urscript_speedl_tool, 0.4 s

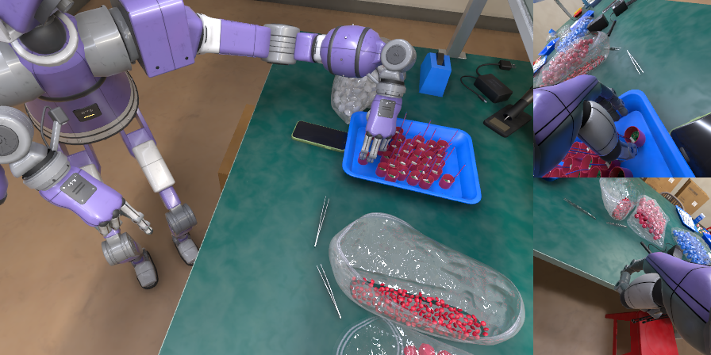R -271 545 313, -9 99 5, 91 10 -40, 0, tips 33 78 95, 29 110 122, 5 40 64, -10 38 59. L 257 646 586, 0 100 0, 25 0 97, 44, tips 15 -17 124, 23 -76 125, 6 -76 125, -10 -40 66. Camera 1453, 1 80 61, 100 -1 0

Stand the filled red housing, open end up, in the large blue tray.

speedl(in_tool([0.000, 0.000, 0.000, 0.00, 0.00, 0.00]), a=5) # right
rq_move(255) # right
set_thumb([0.000, 0.000, 0.000]) # right
set_index([0.000, 0.000, 0.000]) # right
set_middle([0.000, 0.000, 0.000]) # right
set_ring([0.000, 0.000, 0.000]) # right
speedl(in_tool([0.071, 0.001, -0.144, 0.00, 0.00, 0.00]), a=5) # left
rq_move(139) # left
set_thumb([0.000, 0.000, 0.000]) # left
set_index([0.000, 0.000, 0.000]) # left
set_middle([0.000, 0.000, 0.000]) # left
set_ring([0.000, 0.000, 0.000]) # left
